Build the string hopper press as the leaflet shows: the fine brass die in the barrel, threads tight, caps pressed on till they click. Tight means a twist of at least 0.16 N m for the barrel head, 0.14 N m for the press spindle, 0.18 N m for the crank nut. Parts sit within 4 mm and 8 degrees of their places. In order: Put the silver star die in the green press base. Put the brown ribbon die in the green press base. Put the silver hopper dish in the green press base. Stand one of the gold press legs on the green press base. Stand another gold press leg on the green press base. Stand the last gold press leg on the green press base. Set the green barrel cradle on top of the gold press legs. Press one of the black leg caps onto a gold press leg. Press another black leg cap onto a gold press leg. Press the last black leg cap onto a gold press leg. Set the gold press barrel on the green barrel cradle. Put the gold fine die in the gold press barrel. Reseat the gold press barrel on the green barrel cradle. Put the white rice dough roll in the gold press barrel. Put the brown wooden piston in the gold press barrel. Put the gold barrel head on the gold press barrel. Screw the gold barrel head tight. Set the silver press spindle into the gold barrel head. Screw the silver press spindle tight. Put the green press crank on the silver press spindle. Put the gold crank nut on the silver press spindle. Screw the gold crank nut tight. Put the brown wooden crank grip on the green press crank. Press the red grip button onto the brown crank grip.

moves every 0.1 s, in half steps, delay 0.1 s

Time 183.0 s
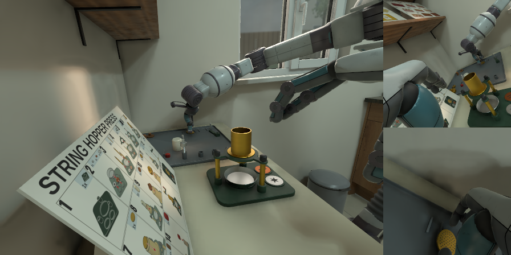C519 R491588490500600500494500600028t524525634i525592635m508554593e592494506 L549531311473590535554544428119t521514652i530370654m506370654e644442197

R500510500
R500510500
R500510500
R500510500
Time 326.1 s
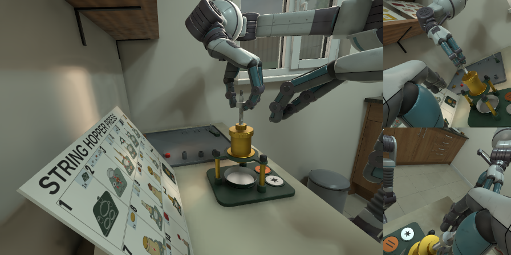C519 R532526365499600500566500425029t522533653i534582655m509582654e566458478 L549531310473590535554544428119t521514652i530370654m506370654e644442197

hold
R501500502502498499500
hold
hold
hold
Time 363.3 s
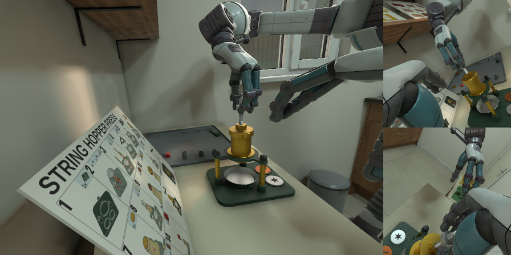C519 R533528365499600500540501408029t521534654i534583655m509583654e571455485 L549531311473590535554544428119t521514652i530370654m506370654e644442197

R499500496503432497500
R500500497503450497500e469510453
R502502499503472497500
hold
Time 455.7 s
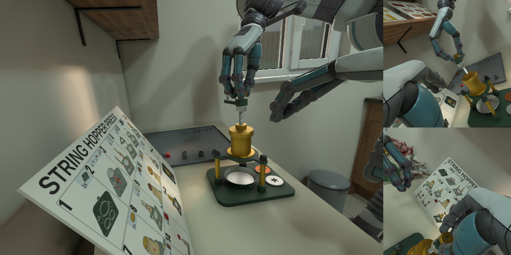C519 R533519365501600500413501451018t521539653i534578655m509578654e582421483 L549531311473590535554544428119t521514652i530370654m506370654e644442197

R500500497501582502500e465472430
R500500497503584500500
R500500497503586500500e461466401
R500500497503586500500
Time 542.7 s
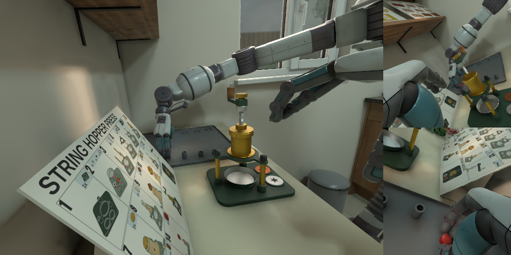C519 R468585417500600501488501401018t522541651i533580653m509579653e567495476 L549531311473590535554544428119t521514652i530370654m506370654e644442197

Rt499490502i501504501m500505501
Rt499491502m500502501
Ri500500501m500498501
R500500500500498500500t500498501
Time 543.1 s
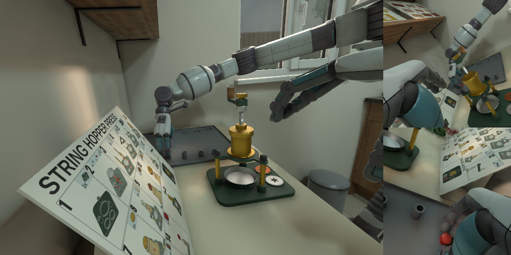C519 R468585417500600501488501401028t521534653i534583654m509581654e567495476 L549531311473590535554544428119t521514652i530370654m506370654e644442197

Ri500496500m500496500
R500500500i500496500m500495500
Ri500496500m500495500
Ri500496500m500495500
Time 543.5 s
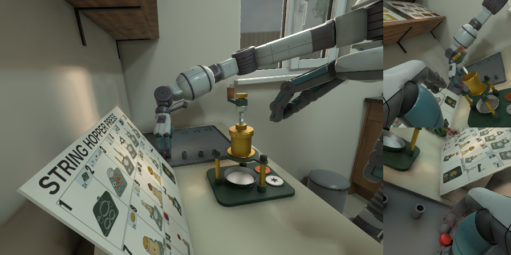C519 R468585417500600501489501401022t521534653i534578654m509575654e567495476 L549531311473590535554544428119t521514652i530370654m506370654e644442197

Ri500496500m500495500
Ri500496500m500495500
Ri500496500m500495500
Ri500495500m500495500
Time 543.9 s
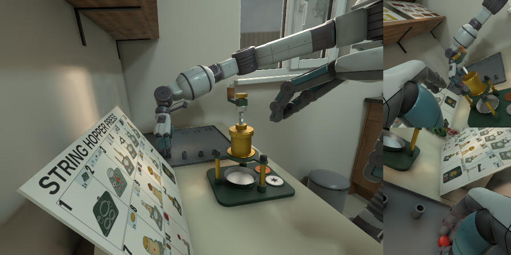C519 R468585417500600501489501401017t521534654i534573654m509569654e567495476 L549531311473590535554544428119t521514652i530370654m506370654e644442197

Ri500495500m500495500
Ri500495500m500499500
Rt501508499i499499500m500499499
Rt501514497i499498498m499497497
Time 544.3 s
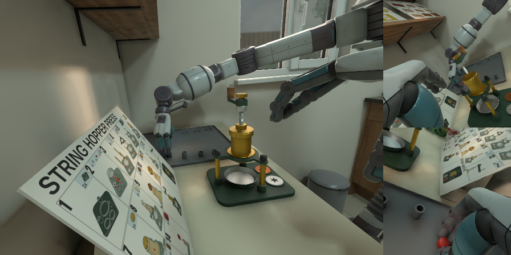C519 R468585417500600501489501401015t521533654i534569655m509567655e566495476 L549531311473590535554544429119t521514652i530370654m506370654e644442197

Rm499496497
Rt501513497i499494498m499493498
Rm500493498
Ri499492498
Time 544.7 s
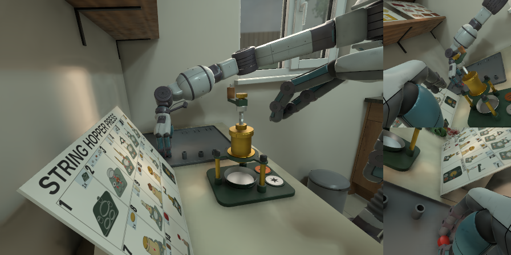C519 R468585417500600501489501401011t521537653i534572655m509566655e566495476 L549531311473590535554544429119t521514652i530370654m506370654e644442197

R498494501
R501482502
R504466499500504500500
R515450492499510498500
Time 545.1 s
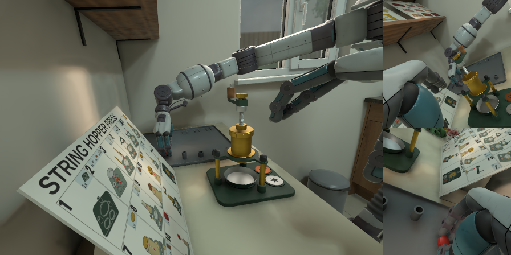C519 R468582417500600501488501401011t521537653i535571655m509566655e567493477 L549531311473590535554544428119t521514652i530370654m506370654e644442197

R529438485499514498500e525454550
R541424480500520500500e533438562
R550414475500524500500t502513497i498492497m499494497e538432565
R554406471498524501500t502515497m499493497e543430561
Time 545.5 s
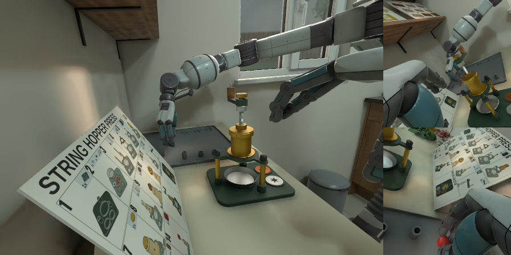C519 R476567413500600501474501403011t521537653i535571655m509566655e573481489 L549531311473590535554545429119t521514652i530370654m506370654e644442197

R560404469497524500500t502515496i498491497e542430554
R560402469497526500500e542428548
R560406469499526498500e537432539
R559404470499526498500e536430532
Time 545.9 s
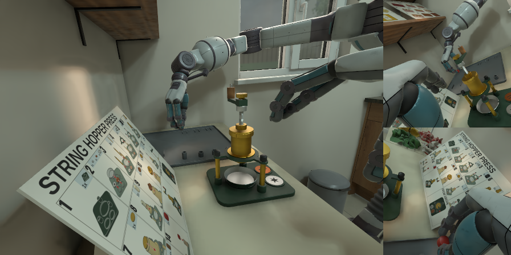C519 R488547406500600501457501410010t522537653i535571655m509565655e582466500 L549531311473590535554544429119t521514652i530370654m506370654e644442197

R557402468499526498500e538428528
R559402470499526498500e535432522
R560406469499526498500e530440516
R559406470500526500500e530440513
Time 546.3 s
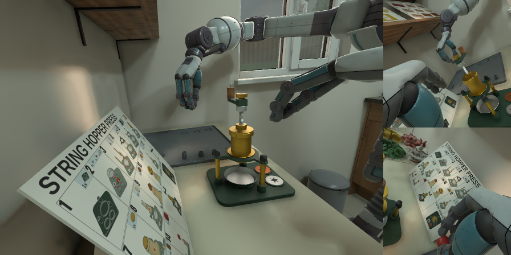C519 R500526400500600500440500420010t522537653i535571655m509565655e590452505 L549531311473590535554544429119t521514652i530370654m506370654e644442197

R560406469502524499500e528440508
R563404466499524498500e528446508
R568420465499526498500e524450503
R573450462502524499500e516460500
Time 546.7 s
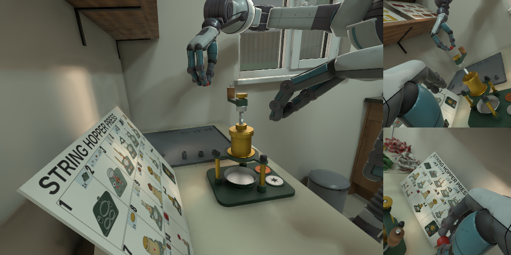C519 R514508393500600500426500432010t522537653i535571655m509565655e596440506 L549532311473590535554544428119t521514652i530370654m506370654e644442197

R574466459500520500500e512464495
R569492463500518497500
R554508471500514497500
R534520481500510500500
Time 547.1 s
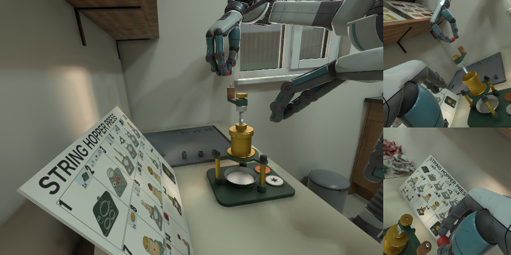C519 R527504386500600501418500443010t522537653i535571655m509565655e597435505 L549531311473590535554544429119t521514652i530370654m506370654e644442197

R518524490500506500500
R507516496
hold
hold
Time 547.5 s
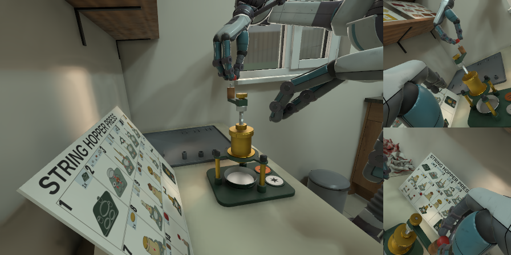C519 R530507385500600501416500445010t522537653i535571655m509565655e596436505 L549531311473590535554544428119t521514652i530370654m506370654e644442197

hold
R497502500
R496504501
R494504500
R494504500498500501500
hold
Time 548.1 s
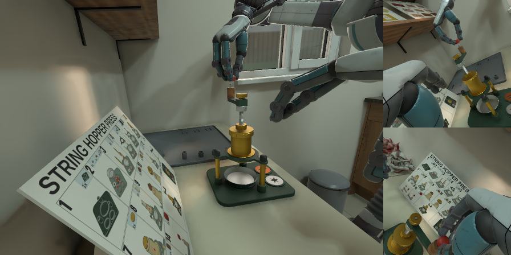C519 R529508385500600501417500445010t522537653i535571655m509565655e596436505 L549531311473590535554544428119t521514652i530370654m506370654e644442197

R500504500i497490496
R500504500
R500508500
R500510500
